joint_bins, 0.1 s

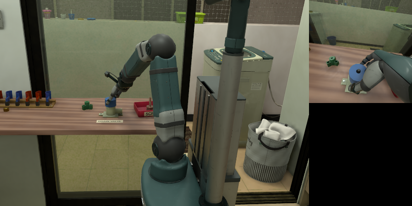R joints 70 10 116 10 50, 283 -517 83, 53 -11 -84, -31 -95 -7, 47, tips 15 4 124, 15 90 125, 7 43 71. Torso joints 475. Base. Camera 218 878 622, -11 -92 -37, -99 10 4

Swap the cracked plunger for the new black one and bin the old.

128 128 123 136 119 122 128 128 128 128 128 128 128 129 129 128 128 128 128
